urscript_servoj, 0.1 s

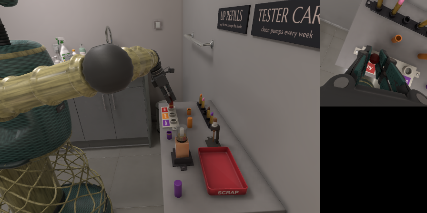R joints 105 11 80 105 -100 -76 -97, 682 203 78, 38 9 -92, 23 -97 0, 21. Torso joints 551. Camera 734 -711 473, -11 89 -44, 99 9 -5
servoj([1.8300, 0.1996, 1.4006, 1.8316, -1.7538, -1.3326, -1.6966])
rq_move(208)
set_torso([0.551])

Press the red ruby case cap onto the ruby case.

servoj([1.8154, 0.1938, 1.3832, 1.8233, -1.7639, -1.3216, -1.6977])
rq_move(255)
set_torso([0.549])
